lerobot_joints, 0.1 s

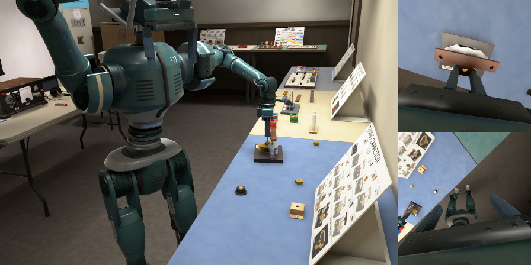R joints 152 27 -121 89 -38 97 -130, 393 -138 510, 0 0 -100, 0 -100 0, 110. L joints 90 125 -113 127 -105 71 -136, 173 492 107, 1 1 -100, 63 -78 0, 25. Torso joints 495. Base. Camera 1083 -634 631, -73 60 -34, 65 76 -4
{"right_j1.pos": 152.1, "right_j2.pos": 27.1, "right_j3.pos": -120.9, "right_j4.pos": 88.9, "right_j5.pos": -37.8, "right_j6.pos": 96.8, "right_j7.pos": -130.5, "right_grip.pos": 100, "left_j1.pos": 89.7, "left_j2.pos": 124.9, "left_j3.pos": -112.7, "left_j4.pos": 127.3, "left_j5.pos": -104.9, "left_j6.pos": 71.4, "left_j7.pos": -135.9, "left_grip.pos": 23, "t1.pos": 495.2, "forward.pos": 0.0, "left.pos": 0.0, "turn_left.pos": 0.0}

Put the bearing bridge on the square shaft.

{"right_j1.pos": 152.1, "right_j2.pos": 27.1, "right_j3.pos": -120.9, "right_j4.pos": 88.9, "right_j5.pos": -37.8, "right_j6.pos": 96.8, "right_j7.pos": -130.5, "right_grip.pos": 100, "left_j1.pos": 89.4, "left_j2.pos": 124.9, "left_j3.pos": -113.2, "left_j4.pos": 127.5, "left_j5.pos": -105.4, "left_j6.pos": 70.9, "left_j7.pos": -135.6, "left_grip.pos": 1, "t1.pos": 495.2, "forward.pos": 0.0, "left.pos": 0.1, "turn_left.pos": 0.0}
